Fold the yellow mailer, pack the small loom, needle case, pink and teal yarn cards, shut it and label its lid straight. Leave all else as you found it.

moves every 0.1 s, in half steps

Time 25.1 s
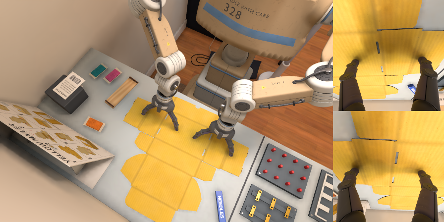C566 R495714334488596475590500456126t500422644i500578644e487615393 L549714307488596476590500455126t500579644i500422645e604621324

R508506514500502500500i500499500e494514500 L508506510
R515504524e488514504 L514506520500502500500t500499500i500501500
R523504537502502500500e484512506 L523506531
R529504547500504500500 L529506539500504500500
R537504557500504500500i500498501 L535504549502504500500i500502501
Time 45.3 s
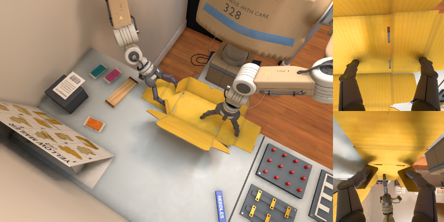C566 R507707362562571466548500587085t500448646i500550647e455626433 L557714328493599488588500452126t500579644i500422644e605616323

R556490481
R563498463t500502500
R567502454
R549502465
R520500486i500500499
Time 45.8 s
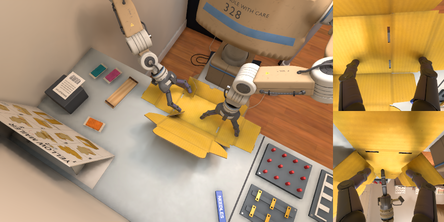C566 R521707354562571466548500588083t500450646i500550647e460628424 L557714328493599488588500452126t500579644i500422644e605616323

R488496506
R462492521
R443488533i500502500
R433486538t500494500i500507500
R447490529t500481500i500519500 Lt500489504
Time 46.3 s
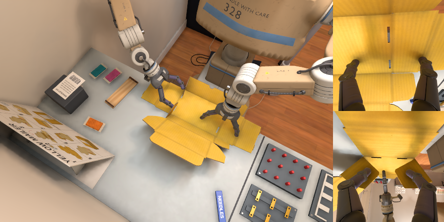C566 R511705359562570466548500588085t500449646i500551646e456626432 L557714328493599487588500452126t500579644i500422644e605616323

R470498517t500474499i500528498 Li500515506
R492508504502500502500t500469491i500534489
R506518496502500504500t500467481i500535482
R512526492502500506500t500475483e509504474 Li500516505
R514530492502500506500t500487488
